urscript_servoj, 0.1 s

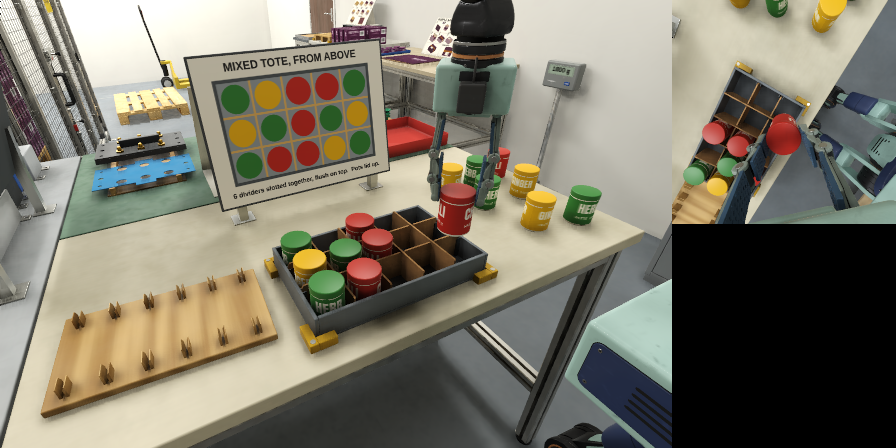R joints -23 8 -11 128 1 44 56, 370 71 173, 0 -1 -100, -70 -71 1, 53. Torso joints 376. Base. Camera -17 454 436, 77 -35 -53, -43 -90 -4
servoj([-0.3968, 0.1395, -0.1918, 2.2425, 0.0195, 0.7696, 0.9728])
rq_move(158)
set_torso([0.376])
set_base([0.000, 0.000, 0.0000])

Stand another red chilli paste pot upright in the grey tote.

servoj([-0.4790, 0.1816, -0.1360, 2.2024, 0.0292, 0.7647, 1.1034])
rq_move(176)
